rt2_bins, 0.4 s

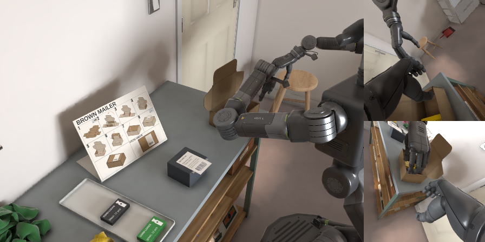R 518 -191 910, 7 16 -98, 41 90 17, 61, tips 15 9 125, 22 85 125, 3 84 125, -13 85 122, -28 87 109. L 467 -39 908, 21 1 -98, -26 96 -5, 60, tips 15 -9 124, 21 -85 125, 4 -84 125, -12 -86 121, -27 -87 109. Base. Camera -445 1176 1831, 63 -50 -59, -62 -78 0

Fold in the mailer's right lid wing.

0 128 129 128 128 128 128 94 128 128 128 128 128 128 128 128 128 128 128 128 128 128 128 128 129 128 128 128 128 94 128 128 128 128 128 128 128 128 128 128 128 128 128 128 128 136 96 132
